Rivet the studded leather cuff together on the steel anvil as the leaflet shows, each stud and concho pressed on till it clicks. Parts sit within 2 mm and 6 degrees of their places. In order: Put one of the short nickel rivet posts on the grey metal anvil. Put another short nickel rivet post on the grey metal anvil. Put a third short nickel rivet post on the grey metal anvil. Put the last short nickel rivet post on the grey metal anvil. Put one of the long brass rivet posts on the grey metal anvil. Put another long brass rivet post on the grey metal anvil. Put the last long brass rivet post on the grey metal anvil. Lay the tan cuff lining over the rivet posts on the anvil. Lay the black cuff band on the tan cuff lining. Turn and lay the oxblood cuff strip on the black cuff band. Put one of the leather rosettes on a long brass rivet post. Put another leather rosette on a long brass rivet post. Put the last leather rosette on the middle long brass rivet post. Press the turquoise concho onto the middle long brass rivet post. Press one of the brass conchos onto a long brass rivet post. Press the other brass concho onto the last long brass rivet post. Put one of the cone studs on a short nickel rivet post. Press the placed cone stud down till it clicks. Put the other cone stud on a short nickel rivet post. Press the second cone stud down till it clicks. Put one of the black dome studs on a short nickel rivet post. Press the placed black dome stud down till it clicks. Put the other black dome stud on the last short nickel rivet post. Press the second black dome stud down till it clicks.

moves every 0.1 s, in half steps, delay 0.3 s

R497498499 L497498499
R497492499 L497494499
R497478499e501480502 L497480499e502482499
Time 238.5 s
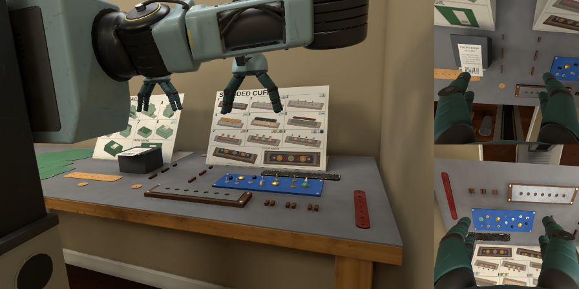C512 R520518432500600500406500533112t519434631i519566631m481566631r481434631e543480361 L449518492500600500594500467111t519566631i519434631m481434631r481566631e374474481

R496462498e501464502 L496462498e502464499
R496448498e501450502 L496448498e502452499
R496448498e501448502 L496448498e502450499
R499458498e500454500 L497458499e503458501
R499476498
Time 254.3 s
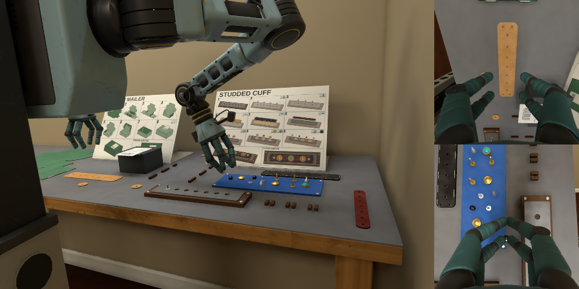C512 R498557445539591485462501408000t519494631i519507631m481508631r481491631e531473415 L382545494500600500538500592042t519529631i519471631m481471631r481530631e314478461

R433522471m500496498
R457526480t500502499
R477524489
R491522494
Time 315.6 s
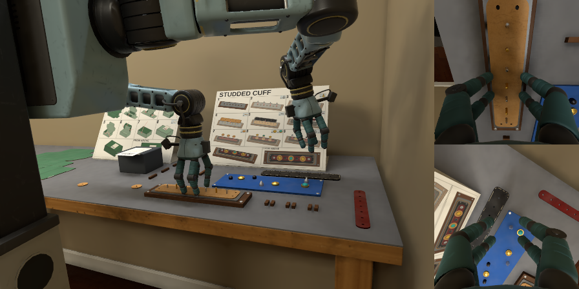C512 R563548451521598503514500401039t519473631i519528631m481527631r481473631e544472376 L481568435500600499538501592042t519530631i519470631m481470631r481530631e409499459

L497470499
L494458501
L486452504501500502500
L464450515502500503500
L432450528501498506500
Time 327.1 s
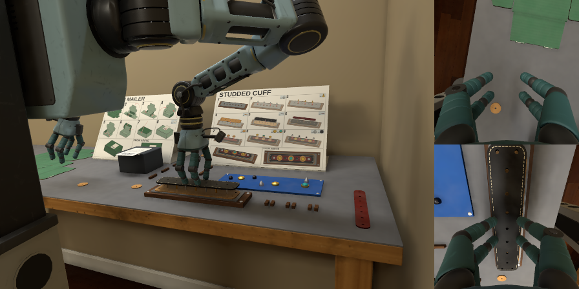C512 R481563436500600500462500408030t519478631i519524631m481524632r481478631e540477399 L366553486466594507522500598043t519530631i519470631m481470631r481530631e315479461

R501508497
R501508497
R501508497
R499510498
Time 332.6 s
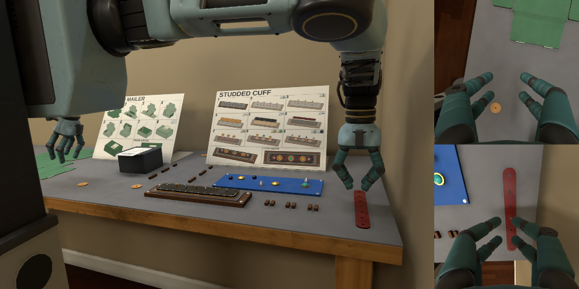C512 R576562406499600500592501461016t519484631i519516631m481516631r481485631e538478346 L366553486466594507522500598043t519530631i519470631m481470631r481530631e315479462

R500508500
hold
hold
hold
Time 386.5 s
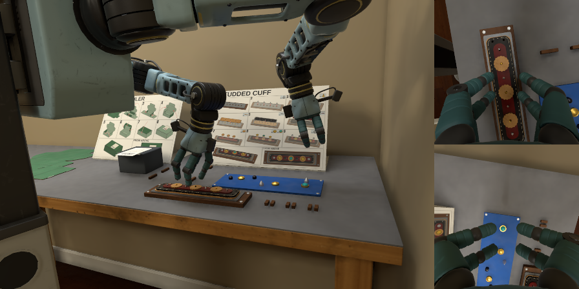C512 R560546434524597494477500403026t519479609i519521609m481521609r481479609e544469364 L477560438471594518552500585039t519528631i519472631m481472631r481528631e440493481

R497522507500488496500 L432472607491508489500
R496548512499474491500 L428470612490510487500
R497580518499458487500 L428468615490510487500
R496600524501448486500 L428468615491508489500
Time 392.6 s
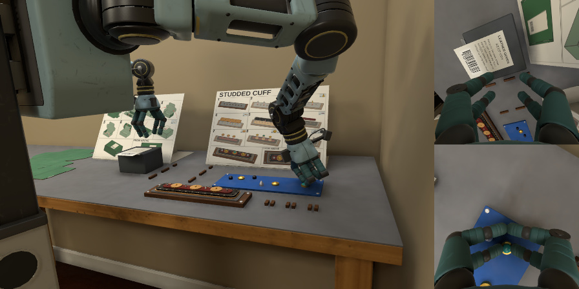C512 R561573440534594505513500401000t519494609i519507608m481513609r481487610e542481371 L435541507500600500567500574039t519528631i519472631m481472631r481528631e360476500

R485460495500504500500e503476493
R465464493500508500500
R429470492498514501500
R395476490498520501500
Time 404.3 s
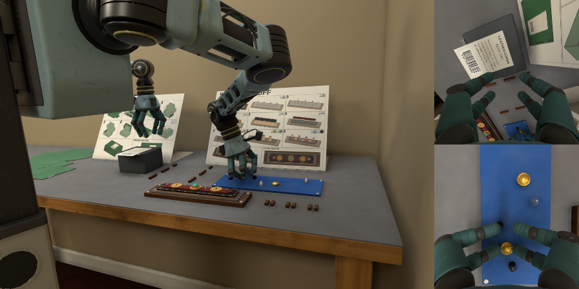C512 R519574460532594487462500407012t519486609i519515609m481514609r481485609e525490401 L435541507500600500567500574039t519528631i519472631m481472631r481528631e360476500

Rt500505500i500495500m500500499r500500499
Rt500504500i500495500r500500499
Rt500500499i500499499m500498499r500503499
R499498498t500500499i500499498m500496499r500504499
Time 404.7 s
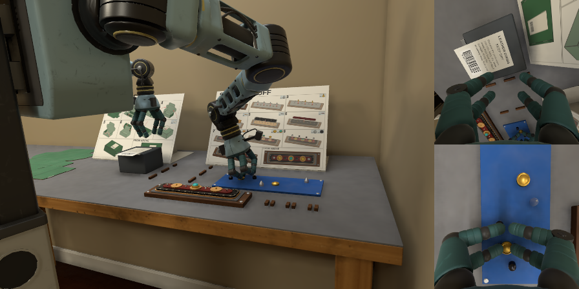C512 R519573460531594487462500407000t519492609i519509609m481513609r481487610e525490401 L435541507500600500567500574039t519528631i519472631m481472631r481528631e360476500

R499496498
R501492497t500501499i500498498m500495498r500505498
R501484497r500504497
R501476497i500499500m500497498
R501468497
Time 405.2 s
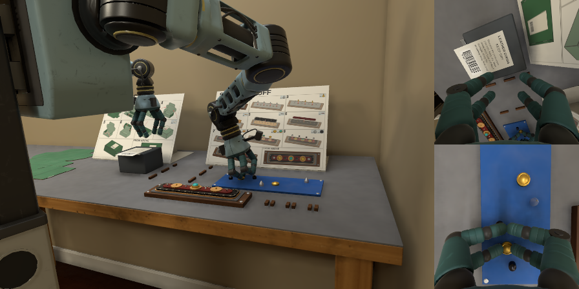C512 R518573460532594487462500407000t519493608i519507608m481513610r481487610e525490401 L435541507500600500567500574039t519528631i519472631m481472631r481528631e360476500

R498462497i500499499r500503498
R485460491r500503498
R469462484
R435468467e504480500
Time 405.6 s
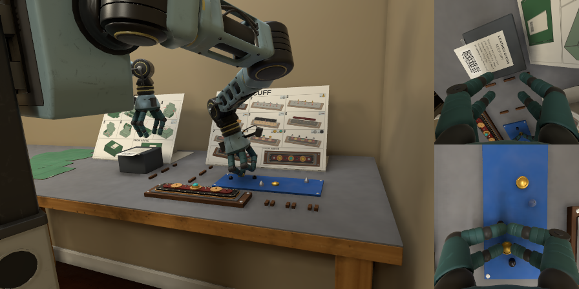C512 R519569460532594487462500407000t519494608i519507609m481513610r481488610e526488401 L435541507500600500567500574039t519528631i519472631m481472631r481528631e360476500

R404476451
R382484441
R371492436
R369498435
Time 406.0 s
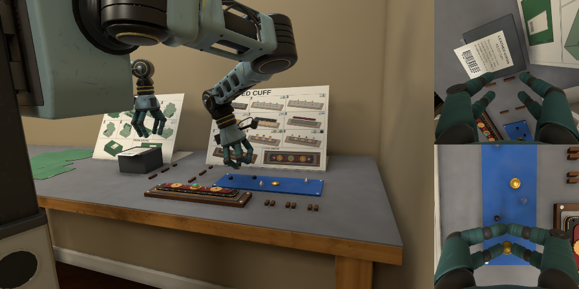C512 R510563456532594488462501407000t519494608i519507608m481513610r481487610e527484400 L435541507500600500567500574039t519528631i519472631m481472631r481528631e360476500

R371502436
R382506441
R395508447
R421510459
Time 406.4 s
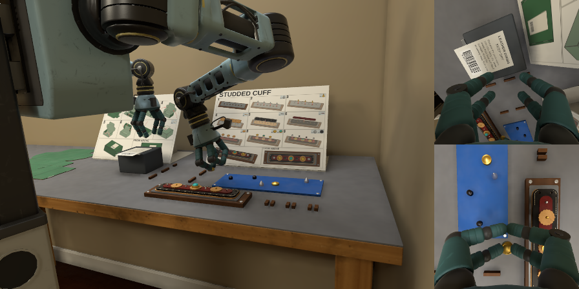C512 R491562447532594488462501407000t519494608i519507608m481513610r481487610e524486403 L435541507500600500567500574039t519528631i519472631m481472631r481528631e360476500

R447510471
R472512485
R489514493
R497512495
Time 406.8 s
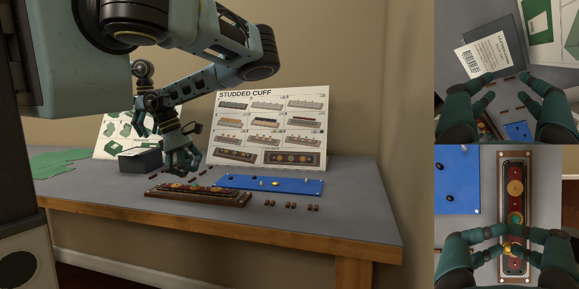C512 R475564439532594487462500407000t519494608i519507608m481513610r481487610e519490408 L435541507500600500567500574039t519528631i519472631m481472631r481528631e360476500

R498510497
hold
hold
hold
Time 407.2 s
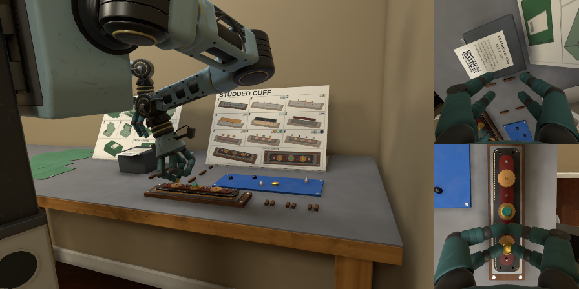C512 R473566438532594487462500407000t519494608i519507608m481513610r481487610e518491408 L435541507500600500567500574039t519528631i519472631m481472631r481528631e360476500

hold
hold
hold
R501498497
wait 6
R502500499
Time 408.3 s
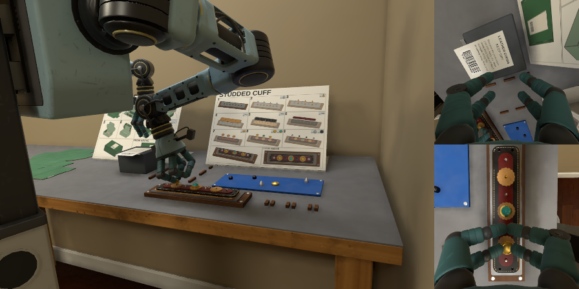C512 R472566438532594487462500407000t519494608i519507608m481513610r481487610e518491408 L435541507500600500567500574039t519528631i519472631m481472631r481528631e360476500

R504500500
R504502500
R502502499
hold
R499504498
R501506497
R501506497
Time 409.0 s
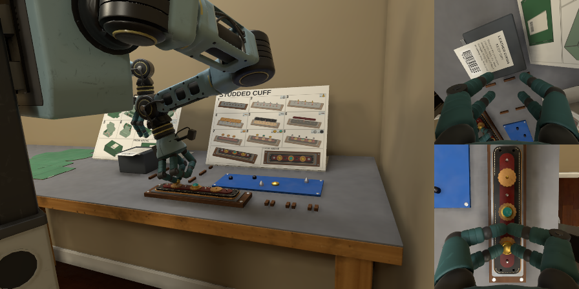C512 R473567439532594487462500407000t519494608i519507608m481513610r481487610e518491408 L435541507500600500567500574039t519528631i519472631m481472631r481528631e360476500

hold
hold
hold
R501504497
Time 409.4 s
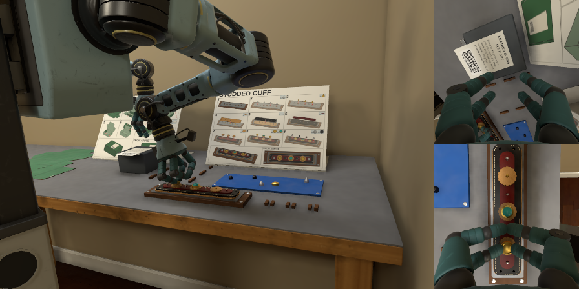C512 R473567439532594487462500407000t519494608i519507608m481513610r481487610e518492408 L435541507500600500567500574039t519528631i519472631m481472631r481528631e360476500

R501510497
R502518496
R504524495
R504530495
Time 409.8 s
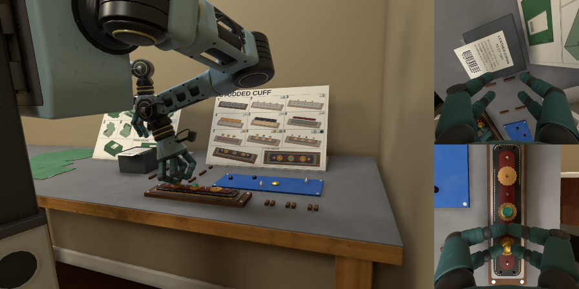C512 R473568439532594487462500407000t519494608i519507608m481513610r481487609e517492408 L435541507500600500567500574039t519528631i519472631m481472631r481528631e360476500

R506534494
R507532496
hold
hold
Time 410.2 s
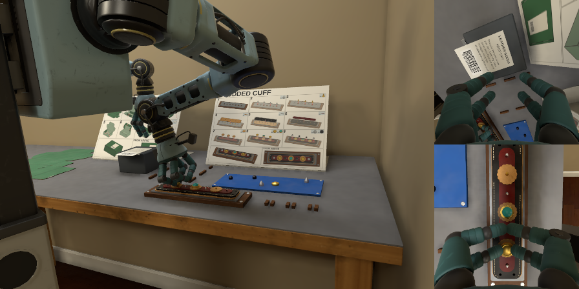C512 R473569438531594488462500407000t519494608i519507608m481514607r481487607e518492407 L435541507500600500567500574039t519528631i519472631m481472631r481528631e360476500

hold
R504528495
hold
hold
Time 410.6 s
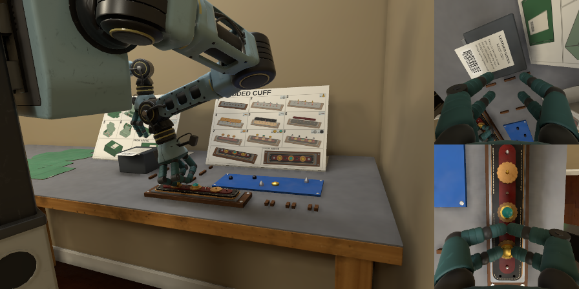C512 R473570439529595489462501407000t519494608i519507608m481514605r481487604e518493407 L435541507500600500567500574039t519528631i519472631m481472631r481528631e360476500

R502516496
R501504497
R499494498
R499488498
R499488498m500496501
R498490497
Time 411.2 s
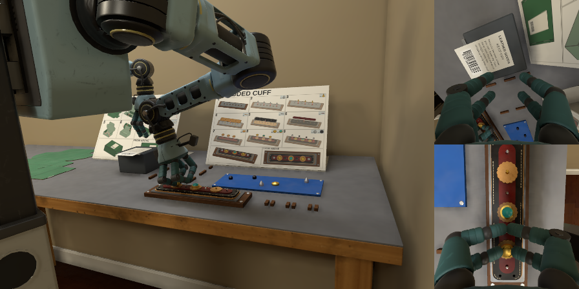C512 R473570439529595488462500407000t519494608i519507608m481514606r481487606e518493407 L435541507500600500567500574039t519528631i519472631m481472631r481528631e360476500

hold
hold
R501498497
hold
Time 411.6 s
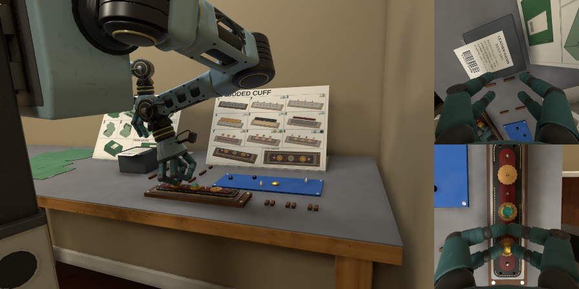C512 R473568439531594487462500407000t519494608i519507608m481513609r481487609e518492408 L435541507500600500567500574039t519528631i519472631m481472631r481528631e360476500

hold
hold
hold
R501502497t500497501i500503500m500499499r500501499
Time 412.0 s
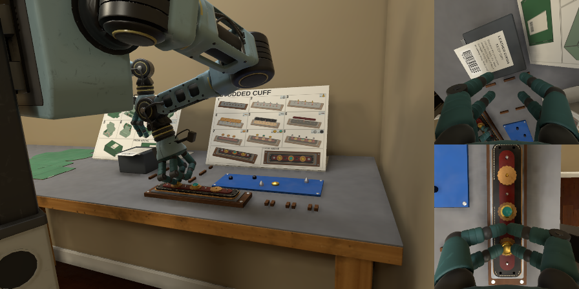C512 R473568439532594487462500407000t519494608i519507608m481513609r481487609e517492408 L435541507500600500567500574039t519528631i519472631m481472631r481528631e360476500

Rt500490501i500509501m500504499r500495499
Rt500487501i500513501m500507500r500492500
R499500498t500489500m500507500
hold
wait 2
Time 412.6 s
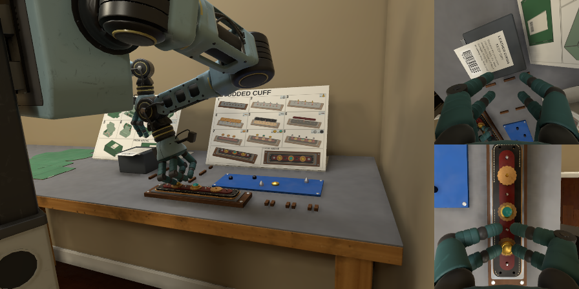C512 R473568439532594487462500407018t519483609i519517609m481518609r481482609e517492408 L435541507500600500567500574039t519528631i519472631m481472631r481528631e360476500

hold
R501496497
R501492497
R501478497
R503468498
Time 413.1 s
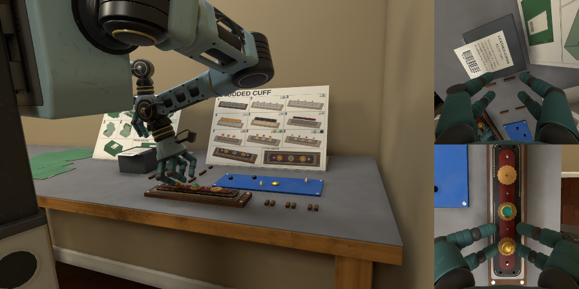C512 R473568439532594487462500407026t519479609i519521609m481521609r481479609e517492408 L435541507500600500567500574039t519528631i519472631m481472631r481528631e360476500

R518472498
R538484500
R572494503
R601498504
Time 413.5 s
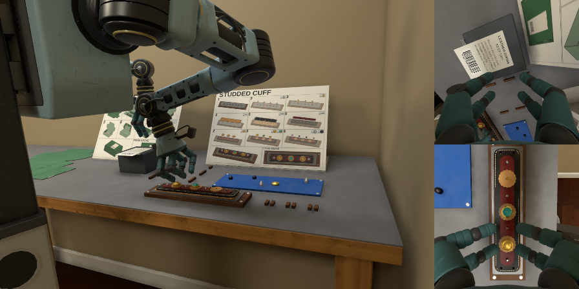C512 R474564439532594487462500407026t519479609i519521609m481521609r481479609e519490408 L435541507500600500567500574039t519528631i519472631m481472631r481528631e360476500

R621500505
R628498506
R629498507
R629498507
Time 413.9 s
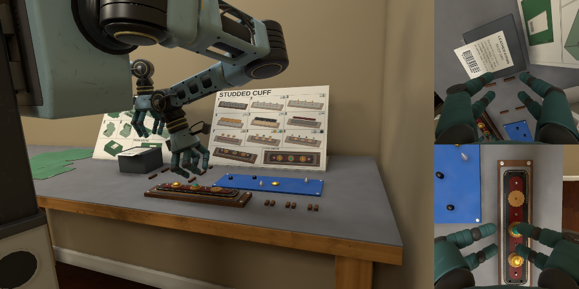C512 R488563440531594487462500407026t519479609i519521609m481521609r481479609e527487401 L435541507500600500567500574039t519528631i519472631m481472631r481528631e360476500

R629498507
R630500505
R630500505501500497500
R628502506
